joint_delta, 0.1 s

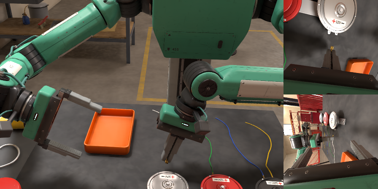R joints 44 53 -32 87 -56 81 -172, 612 -285 989, 1 91 -41, 24 -40 -89, 110. L joints 75 14 -81 95 -109 77 -100, 568 -101 894, 13 -31 -94, -1 -95 31, 2. Torso joints 596. Camera 1135 -128 1399, -86 -6 -51, -7 100 1

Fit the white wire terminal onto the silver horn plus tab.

R454432639466446593499500 L525478478478505553505498
